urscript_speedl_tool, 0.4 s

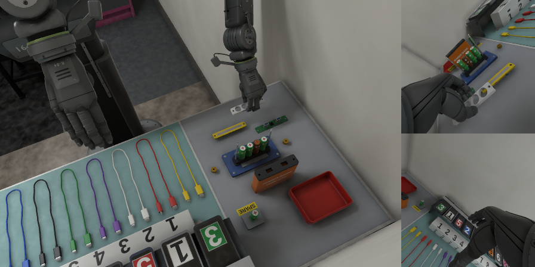R -200 395 281, 0 100 0, 39 0 -92, 81, tips 13 -10 103, 18 89 104, 3 90 105, -11 90 102, -24 88 86. L 100 713 533, 1 100 0, -39 0 92, 17, tips 13 -24 104, 20 -54 105, 5 -54 105, -8 -35 47, -18 -35 43. Base. Camera 774, -5 85 52, 100 6 0

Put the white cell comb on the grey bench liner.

speedl(in_tool([0.000, 0.000, 0.000, 0.00, 0.00, 0.00]), a=5) # right
rq_move(0) # right
set_thumb([0.000, 0.000, 0.000]) # right
set_index([0.000, 0.000, 0.000]) # right
set_middle([0.000, 0.000, 0.000]) # right
set_ring([0.000, 0.000, 0.000]) # right
set_little([0.000, 0.000, 0.000]) # right
speedl(in_tool([-0.004, 0.006, 0.080, 0.01, 0.00, 0.01]), a=5) # left
rq_move(247) # left
set_thumb([-0.005, 0.014, 0.007]) # left
set_index([0.003, -0.006, 0.002]) # left
set_middle([0.001, -0.005, 0.002]) # left
set_ring([0.000, 0.000, 0.000]) # left
set_little([0.000, 0.000, 0.000]) # left
set_base([0.000, 0.000, 0.000])
